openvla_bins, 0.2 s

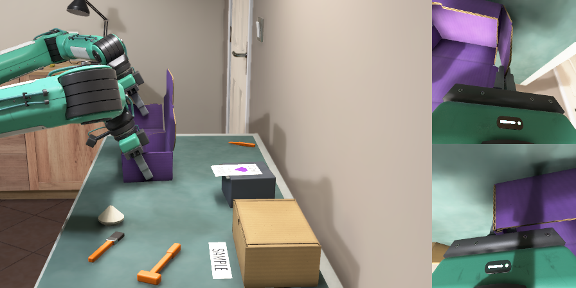R -183 78 1402, 41 85 33, -18 -28 94, 9. L -217 -100 1582, 45 82 35, -18 -30 94, 2. Base. Camera 518, 2 -96 -29

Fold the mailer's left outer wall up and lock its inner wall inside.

128 128 128 128 128 128 14 125 118 143 115 135 127 53 128 128 128
